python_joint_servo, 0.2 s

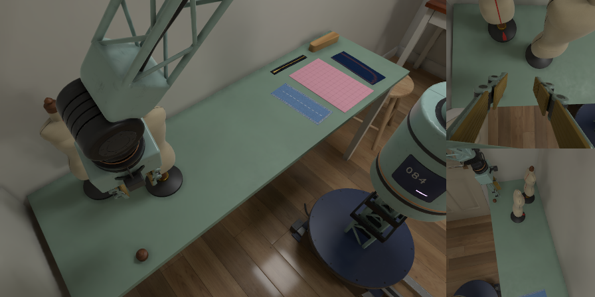R joints 24 47 94 -27 39 -84, 777 -438 264, -6 -29 -95, -99 16 1, 59. Torso joints 221. Camera 838 -38 858, -39 -47 -80, -77 64 0
arm.servo_j([0.416, 0.818, 1.633, -0.480, 0.682, -1.459])
arm.gripper.move(0.059)
torso.move(0.221)

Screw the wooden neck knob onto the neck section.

arm.servo_j([0.430, 0.880, 1.588, -0.320, 0.638, -1.625])
